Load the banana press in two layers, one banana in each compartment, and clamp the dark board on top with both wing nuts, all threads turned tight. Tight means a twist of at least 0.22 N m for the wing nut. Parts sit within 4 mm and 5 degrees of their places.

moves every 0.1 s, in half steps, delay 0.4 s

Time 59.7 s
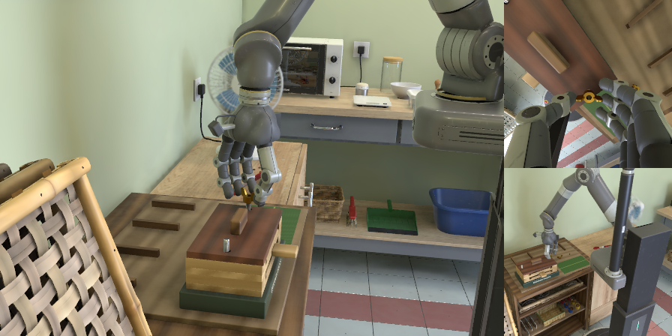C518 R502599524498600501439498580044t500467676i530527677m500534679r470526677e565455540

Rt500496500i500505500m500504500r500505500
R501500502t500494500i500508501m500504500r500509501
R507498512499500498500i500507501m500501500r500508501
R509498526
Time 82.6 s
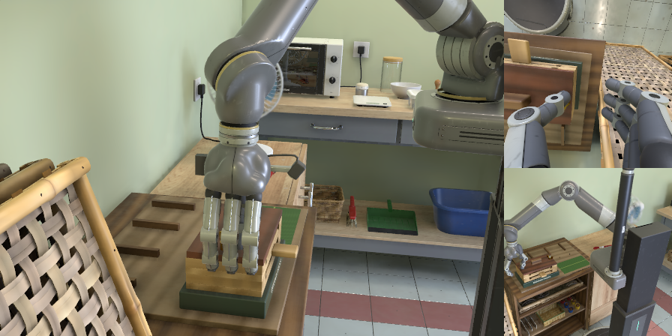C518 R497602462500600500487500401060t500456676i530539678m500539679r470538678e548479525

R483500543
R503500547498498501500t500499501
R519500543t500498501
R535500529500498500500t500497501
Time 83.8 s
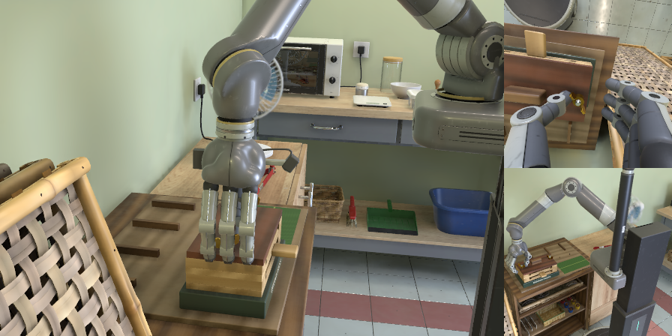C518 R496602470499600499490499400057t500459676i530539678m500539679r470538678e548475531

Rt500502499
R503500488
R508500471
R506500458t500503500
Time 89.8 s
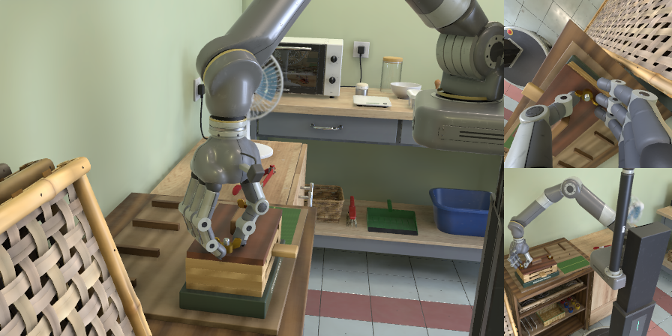C518 R492603476500600500411500454028t500473676i530524678m500524678r470524678e551473527

R501500498500536500500t500503499
R500500500500496500500
Rm500497499
Rt500503499m500497499
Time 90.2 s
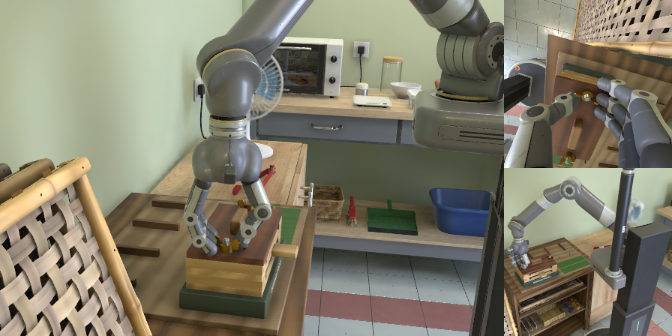C518 R492603476500600500400500502030t500472676i530524678m500526679r470524678e554473523

Rm500497499
Rt500503499
R500500500500500500500t500500499i500503500m500500499r500503500
R500498500500488500500t500499499
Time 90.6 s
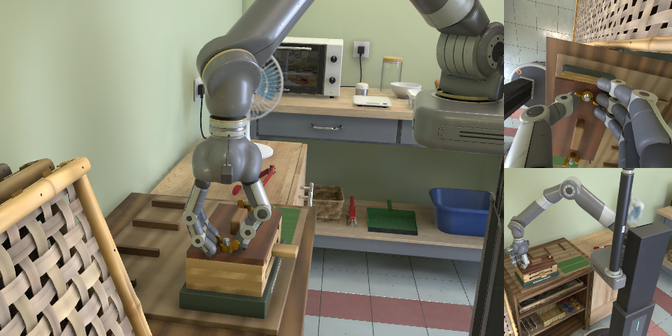C518 R492603476500600500400500502029t500473676i530524678m500525678r470524678e554473523

R500496500500476500500i500503500m500501500r500503500
R500484500500482500500t500489500i500510500m500511500r500510500
R503470505t500480500i500518500m500519501r500518500
R517450513t500479501i500519500m500521501r500519500
R533434524t500485500m500514500
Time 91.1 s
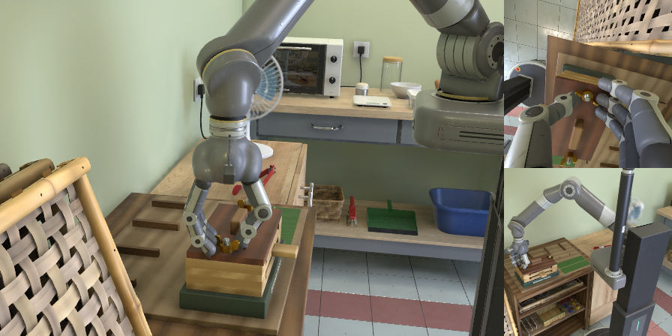C518 R492603476500600500400500499029t500473676i530526678m500525677r470526678e554473523

R547422532
R556420537
R554424536
R548434535i500501500
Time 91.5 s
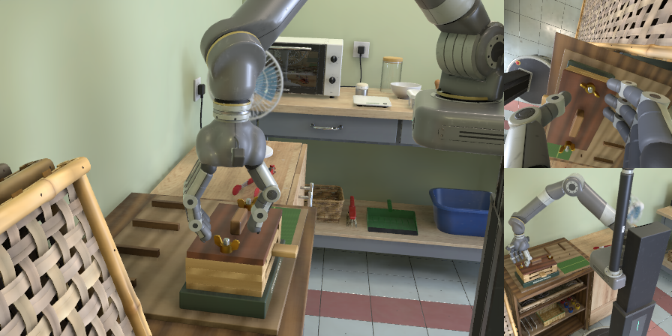C518 R495594477500600500400500491066t500455676i530544678m500544678r470544678e556468526

R538452528
R526468518
R512484510
hold
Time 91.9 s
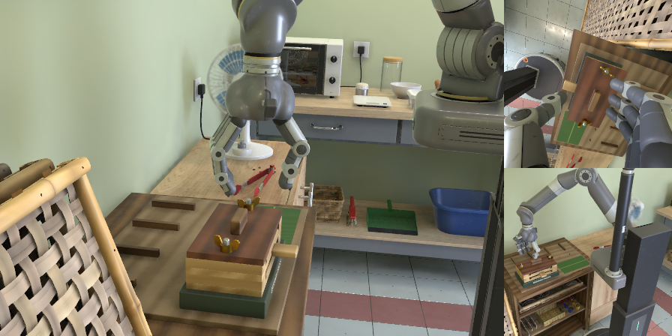C518 R506578485499600500400499491075t500450676i530547678m500548678r470547678e569453534

hold
hold
hold
hold
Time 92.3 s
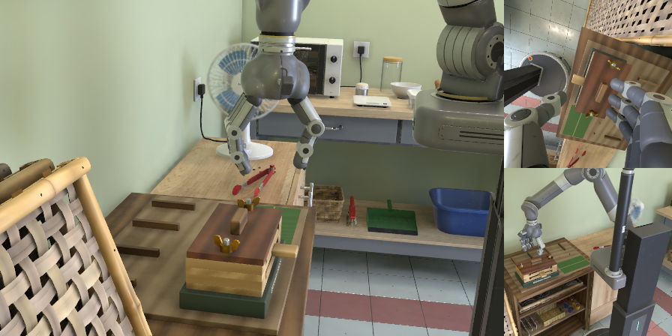C518 R511572489500600500400500491075t500450676i530548678m500548678r470547678e576448539

hold
hold
hold
hold
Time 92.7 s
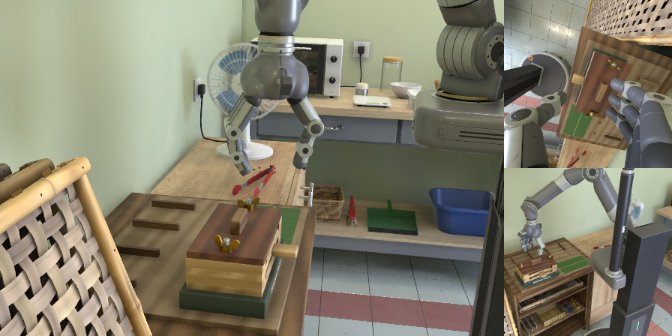C518 R511572489500600500400500491075t500450676i530548678m500548678r470547678e576448539

hold
hold
hold
hold
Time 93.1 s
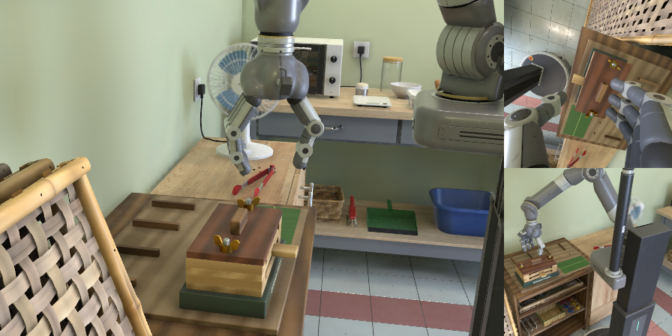C518 R511572489500600500400500491075t500450676i530548678m500548678r470547678e576448539

done
